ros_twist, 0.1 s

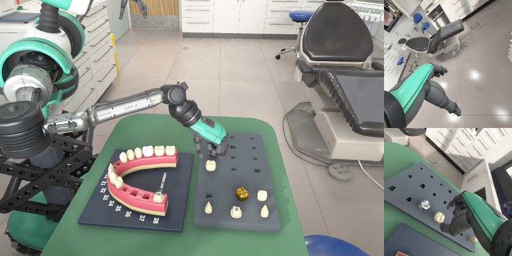R 558 -459 78, 0 0 -100, 96 -27 0, 26, tips 15 19 124, 15 75 125, 6 44 74, -10 40 66, -21 39 60. L 408 435 278, 0 0 -100, -100 0 0, 96, tips 15 12 123, 21 -106 124, 4 -106 125, -13 -107 122, -28 -104 102. Base. Camera 365 -1063 584, 18 82 -55, 97 -22 -1

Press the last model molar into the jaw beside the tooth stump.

right_twist: {linear: {x: 0.000, y: 0.000, z: 0.000}, angular: {x: 0.00, y: 0.00, z: 0.00}}
right_gripper: {position: 0.025}
right_thumb: {thumb_x: 0.000, thumb_y: 0.000, thumb_z: 0.000}
right_index: {index_x: 0.000, index_y: 0.000, index_z: 0.000}
right_middle: {middle_x: 0.000, middle_y: 0.000, middle_z: 0.000}
right_ring: {ring_x: 0.000, ring_y: 0.000, ring_z: 0.000}
right_little: {little_x: 0.000, little_y: 0.000, little_z: 0.000}
left_twist: {linear: {x: 0.000, y: 0.000, z: 0.000}, angular: {x: 0.00, y: 0.00, z: 0.00}}
left_gripper: {position: 0.096}
left_thumb: {thumb_x: 0.000, thumb_y: 0.000, thumb_z: 0.000}
left_index: {index_x: 0.000, index_y: 0.000, index_z: 0.000}
left_middle: {middle_x: 0.000, middle_y: 0.000, middle_z: 0.000}
left_ring: {ring_x: 0.000, ring_y: 0.000, ring_z: 0.000}
left_little: {little_x: 0.000, little_y: 0.000, little_z: 0.000}
cmd_vel: {linear: {x: 0.000, y: 0.000}, angular: {z: 0.00}}
